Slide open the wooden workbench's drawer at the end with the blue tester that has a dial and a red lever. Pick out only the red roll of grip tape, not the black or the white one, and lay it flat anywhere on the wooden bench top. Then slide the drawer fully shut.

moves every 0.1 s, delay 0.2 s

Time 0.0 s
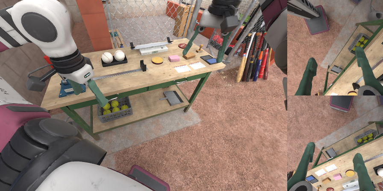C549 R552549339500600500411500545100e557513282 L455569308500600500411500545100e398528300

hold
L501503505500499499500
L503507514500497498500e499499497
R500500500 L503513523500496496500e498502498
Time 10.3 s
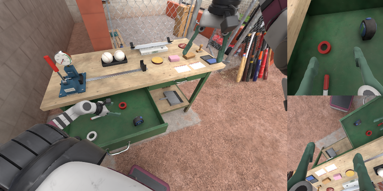C549 R552549339500600500411500545100e557513282 L452652351550575542561504421092e400595276

L499506514497495502500
L500503507
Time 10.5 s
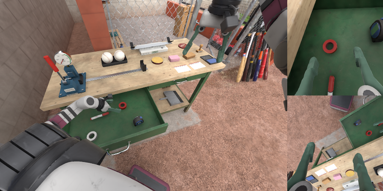C549 R552549339500600500411500545100e557513282 L451654358546578542566501425092e404597282

hold
L500500500500500500500
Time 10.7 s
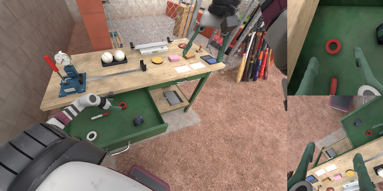C549 R552549339500600500411500545100e557513282 L451655361544580541568500427092e406598285

hold
hold
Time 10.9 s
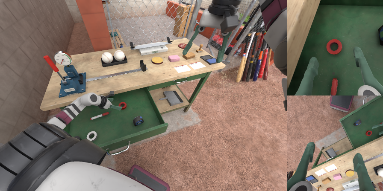C549 R552549339500600500411500545100e557513282 L451656363543580541569500428092e406598286

L504507505499500501500
L508515511498501502500
L512522515497501503500
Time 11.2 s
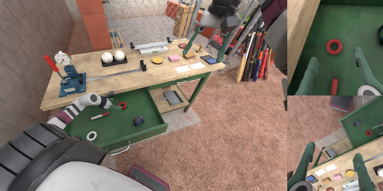C549 R552549339500600500411500545100e557513282 L451656363543580541569500428092e406598286

L515525517497500503500
L514525514
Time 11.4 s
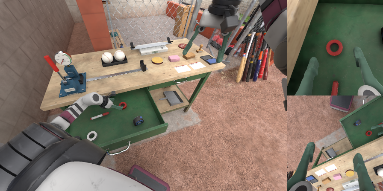C549 R552549339500600500411500545100e557513282 L453659365542582540569500427092e411600289

L511521511500499501460
L507515506500499501460
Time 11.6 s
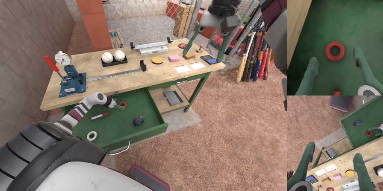C549 R552549339500600500411500545100e557513282 L456665369541583537568499427092e417603293

L504510503500499501460
L502505501
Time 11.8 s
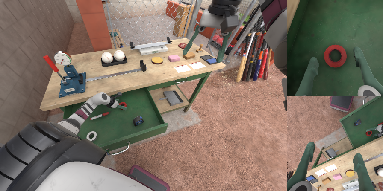C549 R552549339500600500411500545100e557513282 L458669371540584537569499427092e422605296

L501501500500500500460
L500499500500500500460
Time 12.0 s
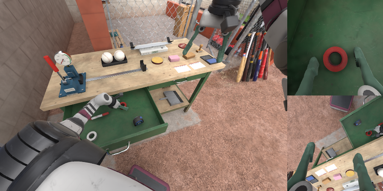C549 R552549339500600500411500545100e557513282 L459672372540584537569500428092e425605297

L500499500500500500460
L500500500500500500460
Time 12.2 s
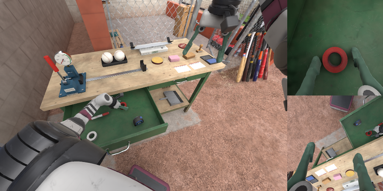C549 R552549339500600500411500545100e557513282 L460673372539584537569500428076e425605297

L500500500500500500490
L500500500500500500490
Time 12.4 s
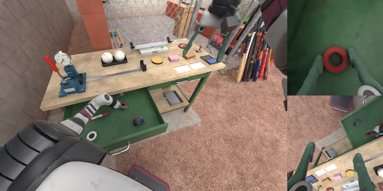C549 R552549339500600500411500545100e557513282 L460672372539584537569500428062e425605297

L500500500500500500490
hold
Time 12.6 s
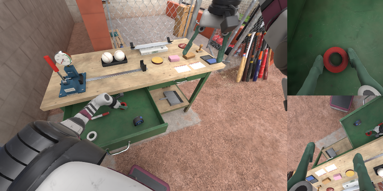C549 R552549339500600500411500545100e557513282 L460672372539584537569500428061e425605298

hold
L497492498
L495483496500501500500
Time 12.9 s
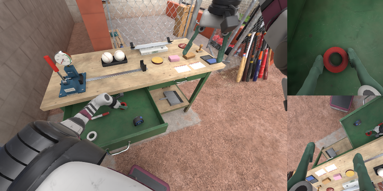C549 R552549339500600500411500545100e557513282 L460672372539584537569500428061e425605297

L496473493500502499500
L498465491500502498500
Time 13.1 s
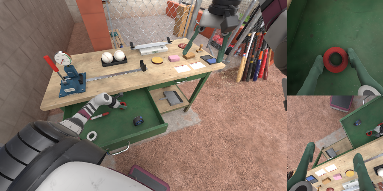C549 R552549339500600500411500545100e557513282 L459671372539584538569500428061e424605297

L501458490500502499500
L504452490500502499500
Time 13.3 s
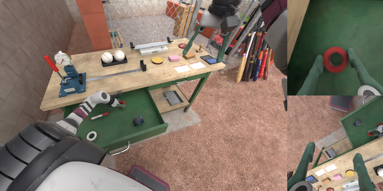C549 R552549339500600500411500545100e557513282 L458663370540584537568500427061e420603295

L504449495
L502449503500500499500
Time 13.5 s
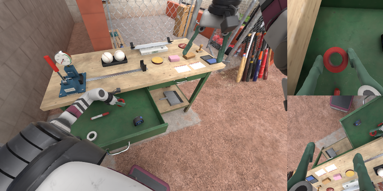C549 R552549339500600500411500545100e557513282 L459654368541583537567500426061e414600294

L498451514500498500500
L494455524501496500500
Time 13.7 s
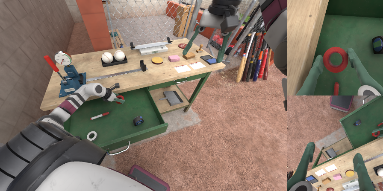C549 R552549339500600500411500545100e557513282 L459642368542583537567499426061e409595295

L489469535500492500500
L485484543500489500500
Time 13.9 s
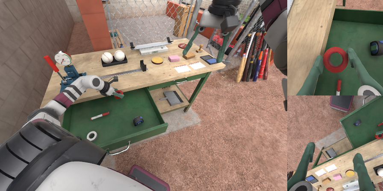C549 R552549339500600500411500545100e557513282 L458631371541583538568500427061e406588298

L484498546500489501500
L486509543500489501500
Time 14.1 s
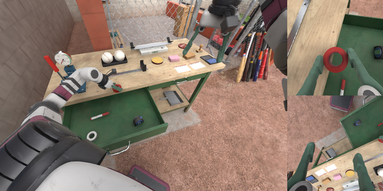C549 R552549339500600500411500545100e557513282 L455626380538583540573499432061e407584303

L493517532501492501500
L499520520501495501500
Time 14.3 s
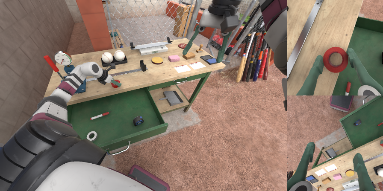C549 R552549339500600500411500545100e557513282 L452626390535584542578499438061e412583309

L502518510501497501500
L503513504
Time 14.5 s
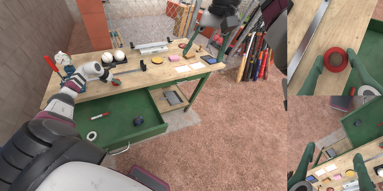C549 R552549339500600500411500545100e557513282 L451630396532584544581499442061e418584313

L502507501
hold
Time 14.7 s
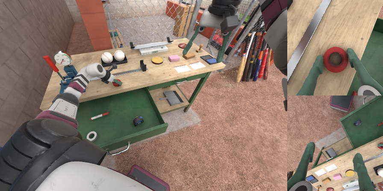C549 R552549339500600500411500545100e557513282 L451633398531584545582499443061e421585315

hold
hold
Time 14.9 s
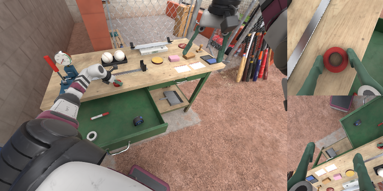C549 R552549339500600500411500545100e557513282 L452634398531584545583500444061e422586315

L500501500499500500523
hold
hold
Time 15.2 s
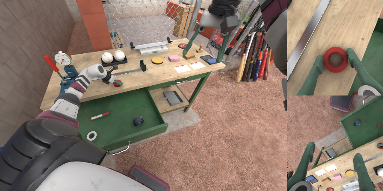C549 R552549339500600500411500545100e557513282 L452634398531584545583500444061e422586315

hold
L500501500
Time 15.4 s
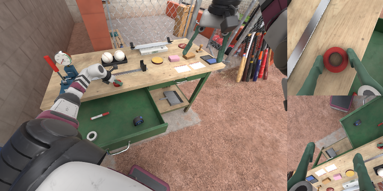C549 R552549339500600500411500545100e557513282 L452634398531584545583500444061e422586316

hold
hold
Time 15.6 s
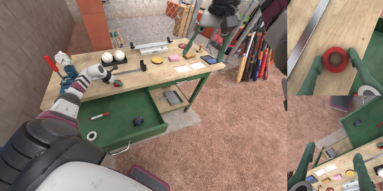C549 R552549339500600500411500545100e557513282 L452635398531584545583499444073e422586315

hold
L498496498502499500500
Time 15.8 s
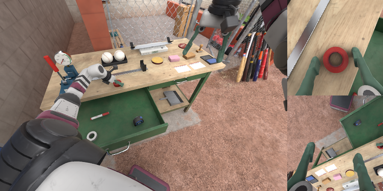C549 R552549339500600500411500545100e557513282 L452635398531584545583499444084e422586315

L495489495504499498500
L493484488505500496500
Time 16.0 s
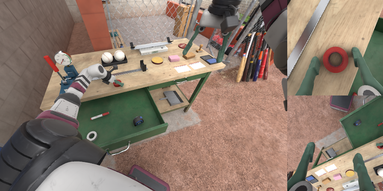C549 R552549339500600500411500545100e557513282 L452635398531584545583500444084e422586315

L494483480506501494500
L500486470507504492460
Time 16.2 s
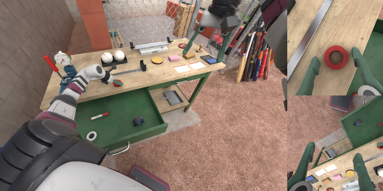C549 R552549339500600500411500545100e557513282 L450632396532582548583500444084e419586313

L507492459507507489460
L512500453506508488460
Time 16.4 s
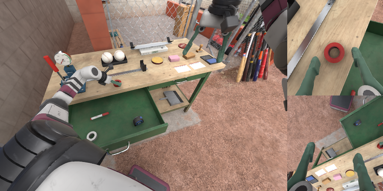C549 R552549339500600500411500545100e557513282 L449629393535579551583499444084e413586308

L513506451505508488500
L512510452504507489460
